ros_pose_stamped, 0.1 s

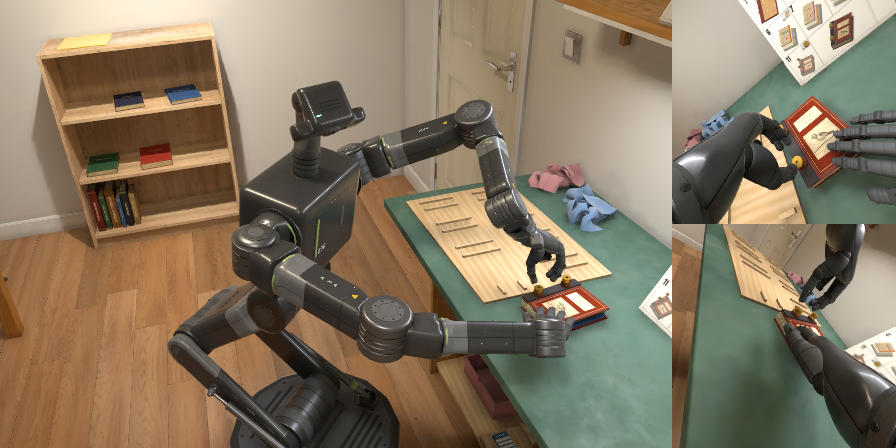R 612 13 -6, -1 23 -97, -10 97 23, 30, tips 55 104 74, 27 143 96, 4 153 102, -18 145 97, -40 123 85. L 575 166 83, 0 0 -100, -72 -69 0, 28, tips 15 -25 124, 24 -69 125, 6 -68 125, -10 -40 66, -22 -39 59. Base. Camera 758 -1066 955, -44 74 -51, 88 48 -6
right_pose: {position: {x: 0.6124, y: 0.0130, z: -0.0063}, orientation: {x: 0.049, y: -0.992, z: -0.117, w: 0.001}}
right_gripper: {position: 0.0296}
right_thumb: {thumb_x: 0.0550, thumb_y: 0.1038, thumb_z: 0.0744}
right_index: {index_x: 0.0265, index_y: 0.1433, index_z: 0.0964}
right_middle: {middle_x: 0.0042, middle_y: 0.1534, middle_z: 0.1018}
right_ring: {ring_x: -0.0176, ring_y: 0.1451, ring_z: 0.0974}
right_little: {little_x: -0.0399, little_y: 0.1228, little_z: 0.0851}
left_pose: {position: {x: 0.5753, y: 0.1657, z: 0.0832}, orientation: {x: 0.919, y: -0.393, z: 0.002, w: 0.001}}
left_gripper: {position: 0.0284}
left_thumb: {thumb_x: 0.0152, thumb_y: -0.0252, thumb_z: 0.1243}
left_index: {index_x: 0.0237, index_y: -0.0687, index_z: 0.1253}
left_middle: {middle_x: 0.0058, middle_y: -0.0685, middle_z: 0.1250}
left_ring: {ring_x: -0.0101, ring_y: -0.0405, ring_z: 0.0662}
left_little: {little_x: -0.0217, little_y: -0.0391, little_z: 0.0594}
base: {forward: 0.0000, left: 0.0000, turn_left: 0.000}

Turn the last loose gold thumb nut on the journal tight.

right_pose: {position: {x: 0.6115, y: 0.0105, z: -0.0172}, orientation: {x: 0.049, y: -0.995, z: -0.087, w: 0.006}}
right_gripper: {position: 0.0150}
right_thumb: {thumb_x: 0.0559, thumb_y: 0.1042, thumb_z: 0.0746}
right_index: {index_x: 0.0264, index_y: 0.1433, index_z: 0.0964}
right_middle: {middle_x: 0.0040, middle_y: 0.1336, middle_z: 0.1188}
right_ring: {ring_x: -0.0176, ring_y: 0.1449, ring_z: 0.0973}
left_pose: {position: {x: 0.5846, y: 0.1766, z: 0.0810}, orientation: {x: 0.948, y: -0.317, z: -0.001, w: 0.002}}
left_gripper: {position: 0.0289}
left_thumb: {thumb_x: 0.0146, thumb_y: -0.0245, thumb_z: 0.1243}
left_index: {index_x: 0.0236, index_y: -0.0694, index_z: 0.1256}
left_middle: {middle_x: 0.0057, middle_y: -0.0683, middle_z: 0.1250}
left_ring: {ring_x: -0.0101, ring_y: -0.0405, ring_z: 0.0660}
left_little: {little_x: -0.0215, little_y: -0.0391, little_z: 0.0594}
base: {forward: 0.0000, left: -0.0001, turn_left: 0.000}
